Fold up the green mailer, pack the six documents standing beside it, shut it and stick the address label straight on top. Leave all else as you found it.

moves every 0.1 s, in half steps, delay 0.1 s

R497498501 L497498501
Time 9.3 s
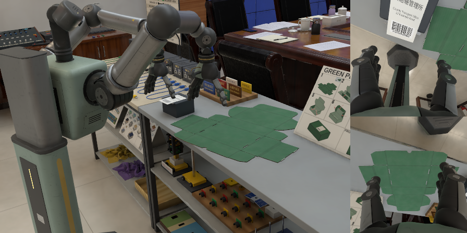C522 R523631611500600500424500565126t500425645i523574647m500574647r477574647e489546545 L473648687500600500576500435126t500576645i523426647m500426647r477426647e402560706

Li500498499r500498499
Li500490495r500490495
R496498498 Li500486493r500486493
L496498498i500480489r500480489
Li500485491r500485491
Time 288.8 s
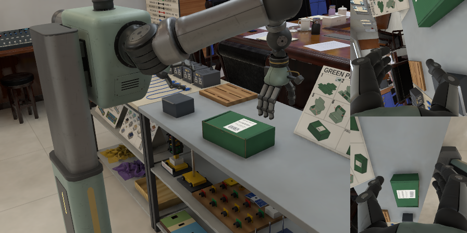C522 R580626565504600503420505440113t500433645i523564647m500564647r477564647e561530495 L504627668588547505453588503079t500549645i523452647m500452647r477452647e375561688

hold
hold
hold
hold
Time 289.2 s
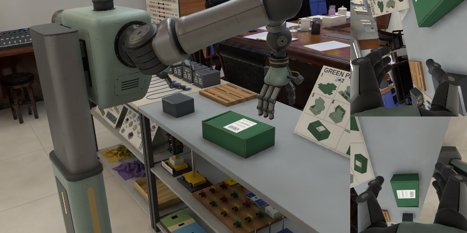C522 R580626565504600503420505440113t500433645i523564647m500564647r477564647e561530495 L504627668588547505453588503079t500549645i523452647m500452647r477452647e375561688

hold
hold
hold
hold
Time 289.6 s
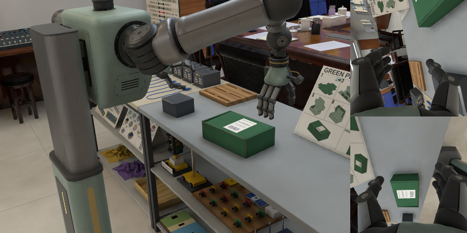C522 R580626565504600503420505440113t500433645i523564647m500564647r477564647e561530495 L504627668588547505453588503079t500549645i523452647m500452647r477452647e375561688

done
